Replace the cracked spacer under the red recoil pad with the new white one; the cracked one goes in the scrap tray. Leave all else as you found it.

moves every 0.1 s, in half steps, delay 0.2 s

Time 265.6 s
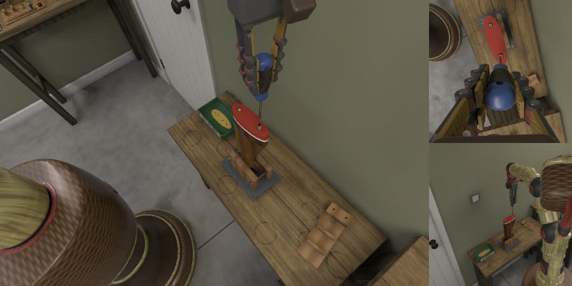C558 R511579331500600500590500544030e412487301

R496508501500500500500
R498506500
hold
hold
R498506500500548500500
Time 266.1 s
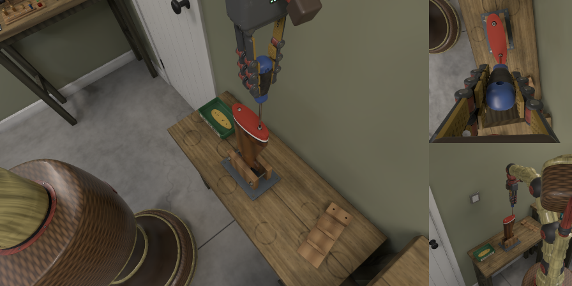C558 R511581331500600500589500546030e412487301

R496506499502596500500
R496506499502616500500
R496506499502618500500
R498506498502618500500
R496506499502618500500
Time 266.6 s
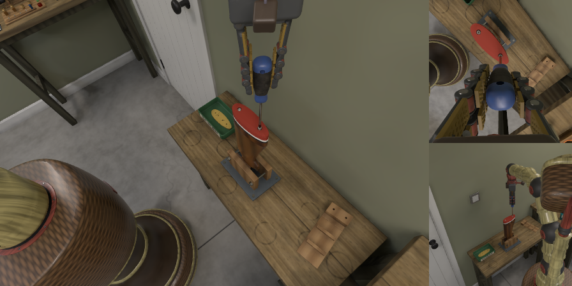C558 R511581331500600500596500473030e413487301

R496506499502618500500
R496506499502618500500
R496506499502618502500
R496506501502618502500
R496506501502618500500
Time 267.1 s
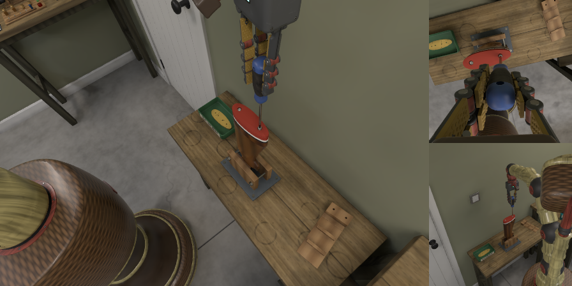C558 R511581331500600500523500403030e413487301

R496506501502618500500
R496506499502620500500
R496506499504620499500
R496506499504618499500
R496506501502618500500
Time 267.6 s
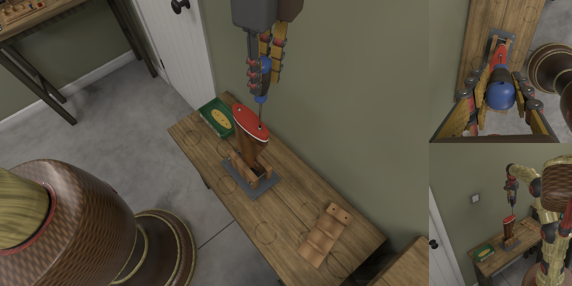C558 R511581331500600500425500434030e413487301

R496506501502618500500
R496506501502618500500
R496506501502618500500
R496506501502618500500
R496506501502620500500
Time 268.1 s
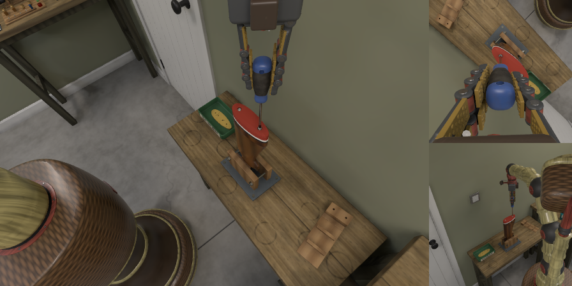C558 R511581331500600499406500534030e413487301

R496506501502612500500
R496496499502570500500
R496488499502520498500
R496486499500458498500
R496486501500410498500
